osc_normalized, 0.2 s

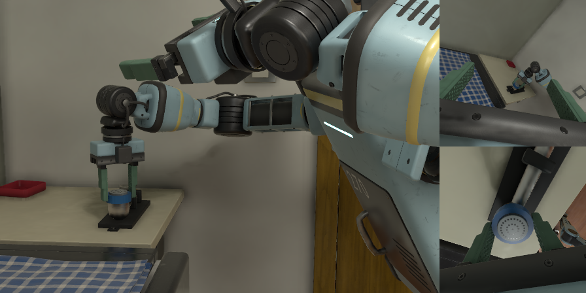R 561 -367 920, 1 -1 -100, -89 -45 0, 56. L 446 242 1247, 59 -80 -7, -71 -56 42, 110. Base. Camera 447 976 1248, -8 -98 -16, -100 8 0

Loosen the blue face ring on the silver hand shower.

[0.000, 0.000, 0.008, 0.007, 0.015, 0.601, 0.31, 0.000, 0.000, 0.000, 0.000, 0.000, 0.000, -1.00, 0.000, 0.000, 0.000]
